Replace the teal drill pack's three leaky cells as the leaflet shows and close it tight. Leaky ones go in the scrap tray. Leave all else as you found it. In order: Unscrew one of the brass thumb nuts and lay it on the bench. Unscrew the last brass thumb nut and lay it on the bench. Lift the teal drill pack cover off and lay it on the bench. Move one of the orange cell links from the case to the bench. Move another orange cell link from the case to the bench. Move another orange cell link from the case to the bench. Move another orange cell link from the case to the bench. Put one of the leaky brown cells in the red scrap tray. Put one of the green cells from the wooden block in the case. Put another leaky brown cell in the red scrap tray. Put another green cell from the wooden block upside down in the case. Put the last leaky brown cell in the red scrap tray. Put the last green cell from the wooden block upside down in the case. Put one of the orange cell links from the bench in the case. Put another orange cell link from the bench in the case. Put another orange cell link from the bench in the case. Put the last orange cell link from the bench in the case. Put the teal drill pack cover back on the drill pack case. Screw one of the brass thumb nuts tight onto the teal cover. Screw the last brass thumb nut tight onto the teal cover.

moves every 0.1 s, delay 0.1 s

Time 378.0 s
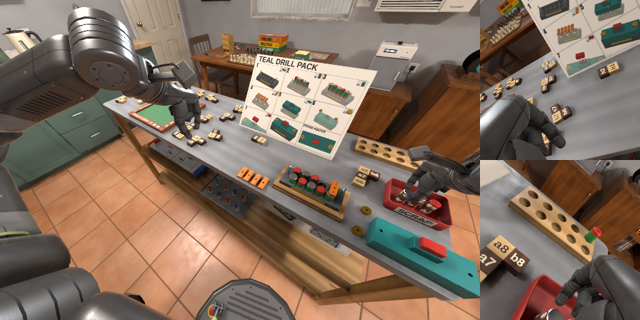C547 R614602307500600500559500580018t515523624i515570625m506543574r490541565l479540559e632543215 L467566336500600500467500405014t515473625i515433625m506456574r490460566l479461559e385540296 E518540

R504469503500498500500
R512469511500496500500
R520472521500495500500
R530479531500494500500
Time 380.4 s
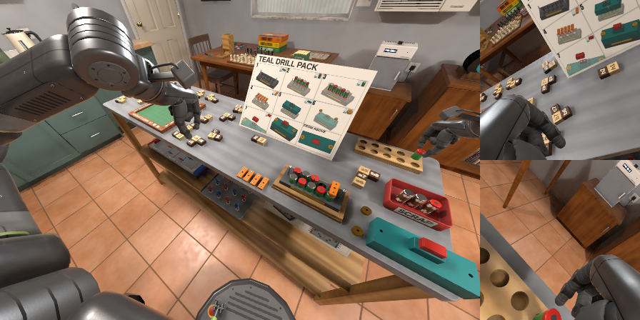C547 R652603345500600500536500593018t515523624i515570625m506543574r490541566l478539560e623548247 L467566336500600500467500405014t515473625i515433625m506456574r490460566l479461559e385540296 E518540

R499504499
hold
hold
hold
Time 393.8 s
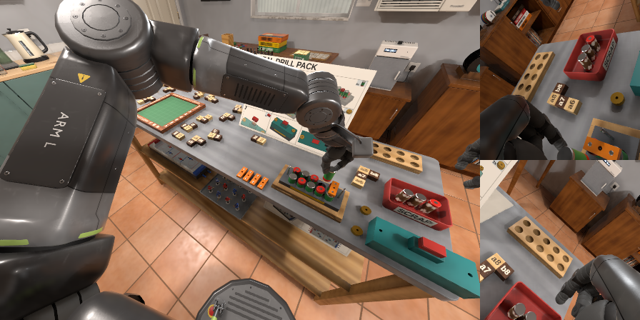C547 R611571297500600500548500588022t515521624i515573626m507543574r490540566l479539560e633555212 L558587316499600500403499476008t516469624i516438625m507455562r490457556l478458551e458518315 E518540

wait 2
L499499500
L499500500
L498501501t501483495
L498502501
L498503501
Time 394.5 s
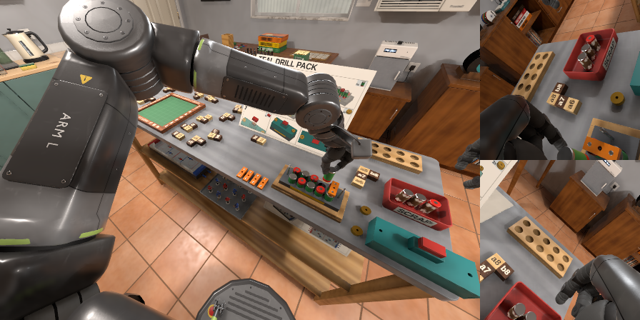C547 R611571297500600500548500588022t515521624i515573626m507543574r490540566l479539560e633555212 L558588317500600500403500476008t516469624i516438625m507455562r490457556l478458551e458518315 E518540

L498504500
L499505500
L499505499
L499505499
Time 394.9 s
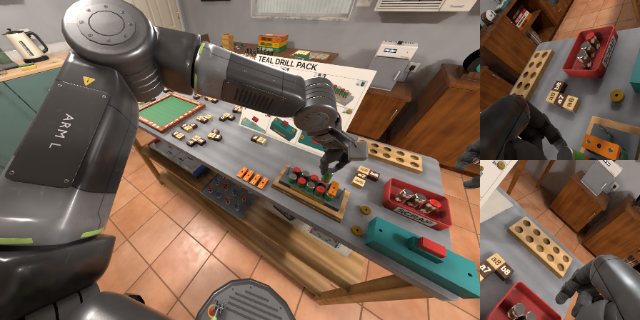C547 R611571297500600500548500588022t515521624i515573626m507543574r490540566l479539560e633555212 L558589317500600500403500476008t516469624i516438625m507455562r490457556l478458551e458519315 E518540

L498505499
L498506500
L499506500
L499505499
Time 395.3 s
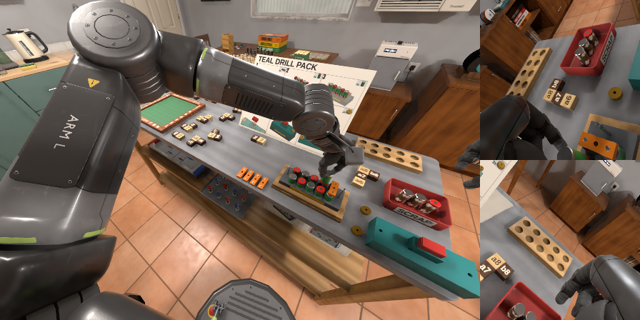C547 R611571297500600500548500588022t515521624i515573626m507543574r490540566l479539560e633555212 L558592317500600500403500476008t516469624i516438625m507455562r490457556l478458551e459520316 E518540

L499505499
L499505499
L499505499
L499504499
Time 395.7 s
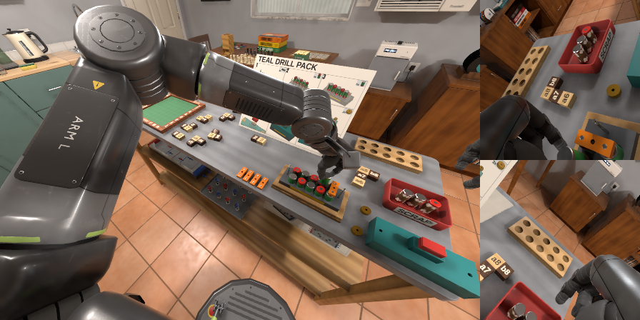C547 R611571297500600500548500588022t515521624i515573626m507543574r490540566l479539560e633555212 L558594317500600500403500476008t516469624i516438625m507455562r490457556l478458551e460521316 E518540

L498503499
L498503500
L498504500e503497498
L499504500e504498498
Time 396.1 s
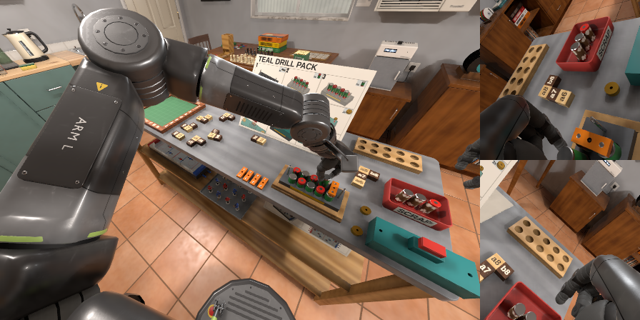C547 R611571297500600500548500588022t515521624i515573626m507543574r490540566l479539560e633555212 L558596317500600500403500476008t516469624i516438625m507455562r490457556l478458551e460521316 E518540

L499503499e503499499
L499503499e502503501
L499503499e503503501
L499504499e502503501
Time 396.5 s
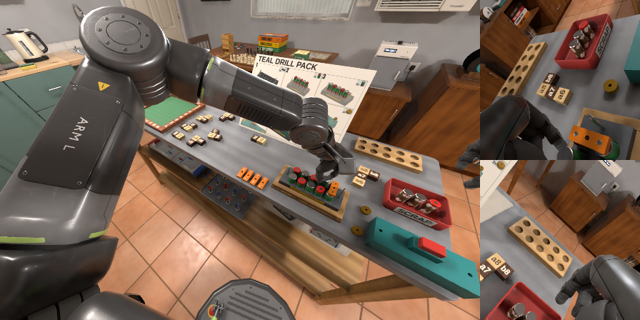C547 R611571297500600501548500588022t515521624i515573626m507543574r490540566l479539560e633555212 L558598317500600500403500476008t516469624i516438625m507455562r490457556l478458551e461521316 E518540

L499504499e502505502
L499503499e499508504
L499503499e498510505
L498503499e500509504
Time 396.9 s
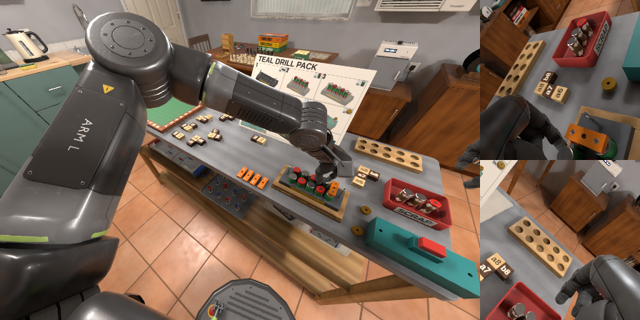C547 R611571297500600500548500588022t515521624i515573626m507543574r490540566l479539560e633555212 L558600317500600500403500476008t516469624i516438625m507455562r490457556l478458551e461523317 E518540

L498504499e500507503
L499502499e501505502
hold
hold
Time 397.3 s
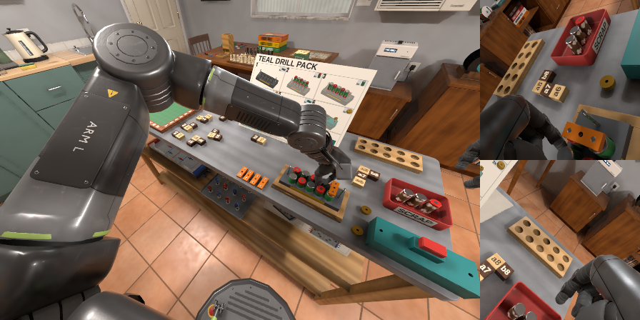C547 R611570297500600500548500588022t515521624i515573626m507543574r490540566l479539560e633555212 L558601317500600500403500476008t516469624i516438625m507455562r490457556l478458551e460525318 E518540

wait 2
Lt500486496i502515495
Lt500494498i501506498
Lt500501500i500499500
Li500499500
Lt500502500i500498500
Lt500502500i500498500
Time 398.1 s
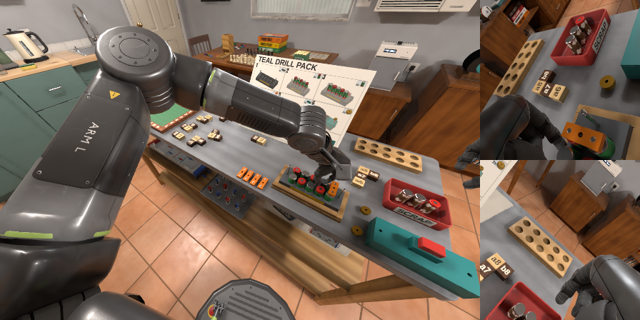C547 R611571297500600500548500588022t515521624i515573626m507543574r490540566l479539560e633555212 L558602317500600500403500476011t515471624i515436625m507455562r490457556l478458551e461526318 E518540

Lt500503500i500497500
Li500498500
Lt500503500
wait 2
L498498500
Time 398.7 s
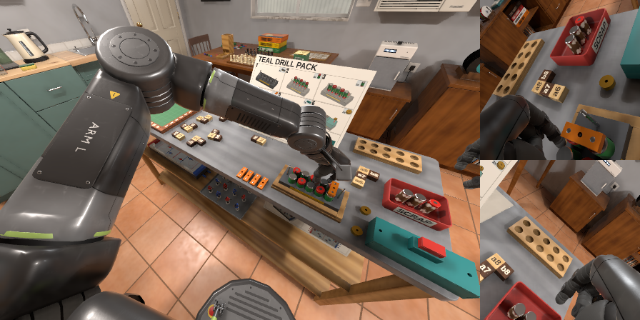C547 R611571297500600500548500588022t515521624i515573626m507543574r490540566l479539560e633555212 L558602317500600500403500476015t516474624i515433625m507455562r490457556l478458551e461526318 E518540

L498497500
hold
L499496499
L499491499t499501500
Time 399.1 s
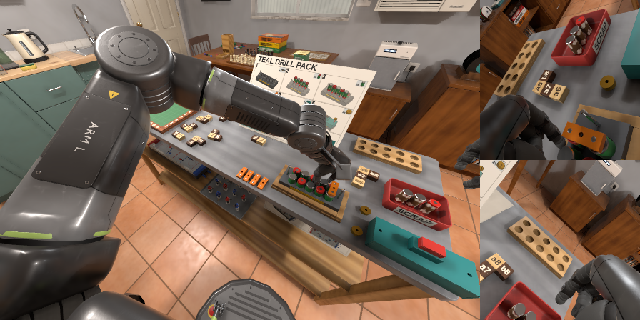C547 R611571297500600501548500588022t515521624i515573626m507543574r490540566l479539560e633555212 L558601317500600500403500476015t516474624i515433625m507455562r490457556l478458551e460526318 E518540

L499484499
L499479500t499500500m500501503r500501502l500501501
L499476499t500499500m500501506r500502504l500501504
L499477500t500499500r500501503l500501503
